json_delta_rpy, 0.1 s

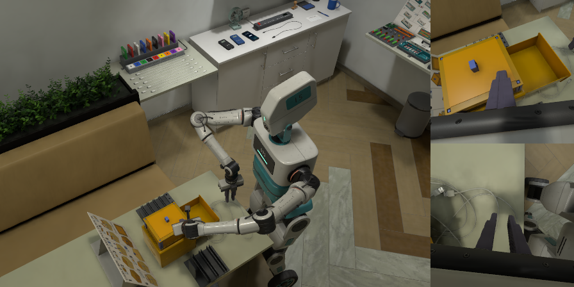R 264 -82 69, 0 0 -100, -100 1 0, 24. L 590 66 242, -3 -67 -74, -100 5 0, 0. Base. Camera 886 1101 1906, -28 -63 -72, -92 39 2

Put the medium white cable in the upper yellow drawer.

{}
